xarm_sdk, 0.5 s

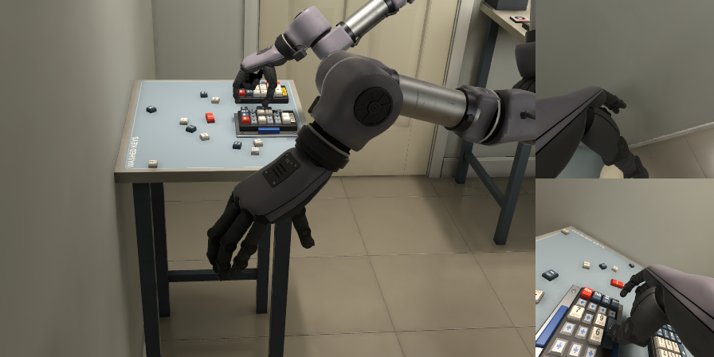R 231 -383 52, 14 1 -99, 89 -44 12, 32, tips 14 15 124, 23 79 126, 5 44 74, -11 40 66, -27 38 59. L 487 385 214, 0 0 -100, -100 0 0, 96, tips 15 12 123, 26 -105 124, 5 -106 125, -16 -106 122, -40 -102 103. Base. Camera 724 992 700, -32 -80 -51, -94 35 4
right.set_servo_cartesian([230.6, -382.6, 52.3, 173.2, -4.2, 64.0])
right.set_gripper_position(281)
right.move_thumb(14.4, 14.6, 123.6)
right.move_index(23.4, 79.2, 125.9)
right.move_middle(5.0, 43.5, 74.2)
right.move_ring(-11.3, 39.9, 65.9)
right.move_little(-27.1, 37.7, 59.4)
left.set_servo_cartesian([487.0, 384.9, 214.0, -180.0, -0.1, -90.0])
left.set_gripper_position(850)
left.move_thumb(15.0, 12.0, 123.1)
left.move_index(25.9, -105.4, 124.4)
left.move_middle(5.0, -106.2, 125.3)
left.move_ring(-16.1, -106.3, 121.7)
left.move_little(-39.7, -102.0, 103.2)
base.move(0.0, 0.0, 0.0)

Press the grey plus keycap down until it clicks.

right.set_servo_cartesian([229.6, -381.1, 44.7, 172.8, -4.0, 63.7])
right.set_gripper_position(277)
right.move_thumb(15.7, 14.8, 125.4)
right.move_index(23.4, 77.2, 125.9)
right.move_middle(5.0, 43.5, 74.3)
right.move_ring(-11.3, 39.9, 66.0)
right.move_little(-27.3, 37.6, 59.1)
left.set_servo_cartesian([486.9, 386.1, 214.5, -180.0, 0.0, -90.0])
base.move(-0.1, -0.1, 0.0)
